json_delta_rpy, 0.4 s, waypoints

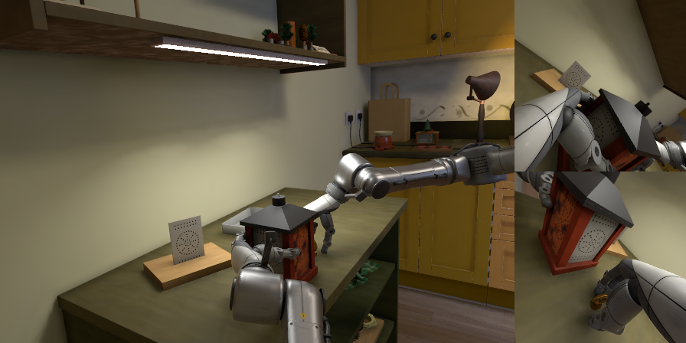R 677 -166 18, 3 3 -100, 79 61 4, 35, tips 14 22 134, 26 74 135, 7 74 135, -11 43 71. L 664 21 101, 6 -99 -13, -100 -6 0, 104, tips 9 8 132, 25 -119 130, 7 -114 133, -11 -116 131. Base. Camera 205 597 409, 64 -75 -19, -77 -64 -6

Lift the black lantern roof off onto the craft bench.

{"right": {"position": {"x": -2.0, "y": 2.9, "z": 64.2}, "rotation": {"roll": 2.0, "pitch": 0.8, "yaw": -2.6}, "grip": 0.41, "thumb": {"thumb_x": -0.7, "thumb_y": -2.0, "thumb_z": -0.8}, "index": {"index_x": 0.0, "index_y": 7.1, "index_z": 0.0}, "middle": {"middle_x": 0.0, "middle_y": 7.0, "middle_z": 0.0}, "ring": {"ring_x": 0.0, "ring_y": -0.1, "ring_z": 0.0}}, "left": {"position": {"x": -0.1, "y": 0.0, "z": 0.4}, "rotation": {"roll": 0.1, "pitch": 0.0, "yaw": 0.0}, "grip": 0.92, "thumb": {"thumb_x": -4.0, "thumb_y": -12.0, "thumb_z": 2.0}, "index": {"index_x": -0.7, "index_y": 11.8, "index_z": 3.9}, "middle": {"middle_x": -0.5, "middle_y": 3.9, "middle_z": 0.3}, "ring": {"ring_x": 0.8, "ring_y": 7.0, "ring_z": 1.9}}, "base": {"forward": 0.0, "left": -0.2, "turn_left": 0.0}}
